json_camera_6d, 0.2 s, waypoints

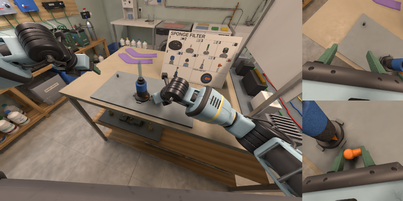R 36 -9 568, -27 14 95, 89 -34 30, 42. L -288 -131 466, -5 5 100, 100 -3 5, 80. Camera 447, 0 -68 -74
{"right": {"position": [0.036, -0.009, 0.568], "rotation": [-0.363, -0.931, 0.033, 0.891, -0.337, 0.305], "gripper": 0.042}, "left": {"position": [-0.288, -0.131, 0.466], "rotation": [-0.035, -0.998, 0.052, 0.998, -0.032, 0.050], "gripper": 0.080}}

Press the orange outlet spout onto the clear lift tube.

{"right": {"position": [0.036, -0.030, 0.546], "rotation": [-0.355, -0.934, 0.033, 0.895, -0.330, 0.299], "gripper": 0.032}, "left": {"position": [-0.287, -0.131, 0.467], "rotation": [-0.034, -0.998, 0.051, 0.998, -0.032, 0.050], "gripper": 0.080}}
